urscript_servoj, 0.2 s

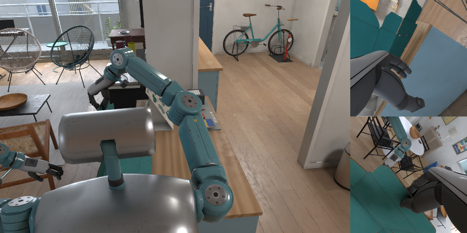R joints 123 -2 -73 50 112 -82 -33, 505 94 1271, 17 0 -98, -1 100 0, 0, tips 16 41 124, 20 53 125, 5 52 126. L joints 75 83 -72 102 129 -61 -92, 450 343 990, 34 -14 -93, 5 99 -13, 62, tips 15 -8 124, 21 -85 125, 4 -85 125. Torso joints 298. Base. Camera -402 -98 1737, 86 -8 -50, -11 -99 -2
servoj([2.1409, -0.0299, -1.2690, 0.8808, 1.9591, -1.4234, -0.5790]) # right
rq_move(255) # right
set_thumb([0.016, 0.041, 0.124]) # right
set_index([0.020, 0.053, 0.125]) # right
set_middle([0.005, 0.052, 0.126]) # right
servoj([1.3175, 1.4429, -1.2544, 1.7767, 2.2597, -1.0574, -1.6141]) # left
rq_move(90) # left
set_thumb([0.015, -0.008, 0.124]) # left
set_index([0.021, -0.085, 0.125]) # left
set_middle([0.004, -0.085, 0.125]) # left
set_torso([0.298])
set_base([0.000, 0.000, 0.0000])

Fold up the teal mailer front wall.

set_thumb([0.021, 0.081, 0.100]) # right
set_index([0.019, 0.028, 0.111]) # right
set_middle([0.005, 0.036, 0.117]) # right
servoj([1.3180, 1.4421, -1.2544, 1.7767, 2.2581, -1.0578, -1.6124]) # left
rq_move(91) # left
set_thumb([0.015, -0.008, 0.125]) # left
set_base([-0.013, -0.056, 0.0349])
